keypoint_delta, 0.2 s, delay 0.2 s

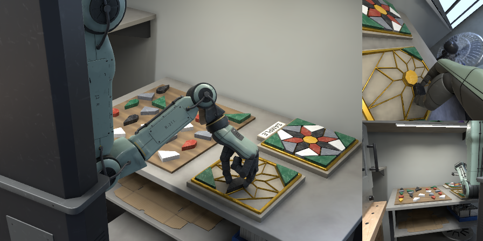R 167 781 1112, -6 99 -16, 94 0 -34, 17, tips 20 30 149, 20 79 150, 9 54 76, -14 52 67. Base. Camera 821, 0 47 88, 100 -1 0

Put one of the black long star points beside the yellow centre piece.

R500500500496500502504500498t500498500i500502500m500500501r500500500
